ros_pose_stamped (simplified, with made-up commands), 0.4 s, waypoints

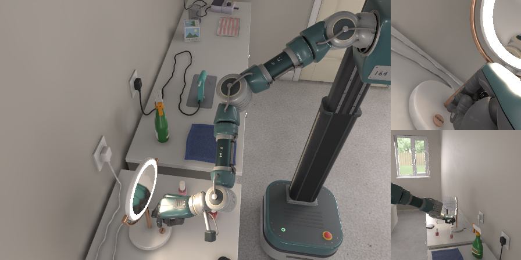R 504 -623 56, 3 -41 -91, 9 -91 41, 0, tips 21 44 80, 17 48 124, 6 44 75, -10 40 66, -22 39 60. Camera 939 -454 932, -69 -10 -71, -15 99 0
pose: {position: {x: 0.5038, y: -0.6230, z: 0.0557}, orientation: {x: 0.976, y: 0.046, z: 0.007, w: 0.211}}
gripper: {position: 0.0000}
thumb: {thumb_x: 0.0211, thumb_y: 0.0445, thumb_z: 0.0801}
index: {index_x: 0.0172, index_y: 0.0479, index_z: 0.1245}
middle: {middle_x: 0.0058, middle_y: 0.0437, middle_z: 0.0748}
ring: {ring_x: -0.0099, ring_y: 0.0401, ring_z: 0.0663}
little: {little_x: -0.0221, little_y: 0.0389, little_z: 0.0601}

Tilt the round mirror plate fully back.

pose: {position: {x: 0.4992, y: -0.6115, z: 0.1962}, orientation: {x: 0.981, y: -0.002, z: 0.034, w: 0.193}}
thumb: {thumb_x: 0.0218, thumb_y: 0.0449, thumb_z: 0.0807}
index: {index_x: 0.0173, index_y: 0.0477, index_z: 0.1244}
middle: {middle_x: 0.0058, middle_y: 0.0437, middle_z: 0.0747}
ring: {ring_x: -0.0100, ring_y: 0.0401, ring_z: 0.0659}
little: {little_x: -0.0224, little_y: 0.0389, little_z: 0.0603}
